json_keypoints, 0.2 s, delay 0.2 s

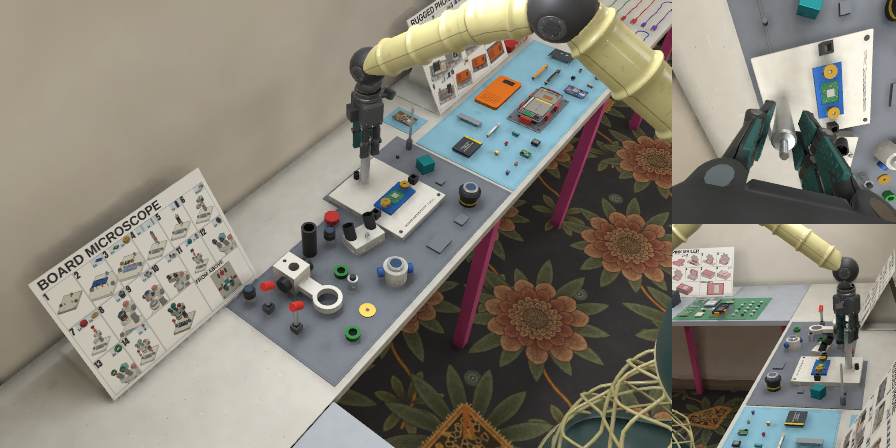R 851 -464 149, -1 1 -100, -54 84 1, 33. Camera 677 793 1204, 13 -67 -73, -98 -20 0
{"arm": {"points": [852.0, -464.9, 269.2, 865.1, -486.7, 149.0, 836.2, -441.7, 149.5]}}

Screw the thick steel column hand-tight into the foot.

{"arm": {"points": [852.2, -465.1, 267.7, 874.4, -469.9, 147.4, 826.3, -459.6, 148.1]}}
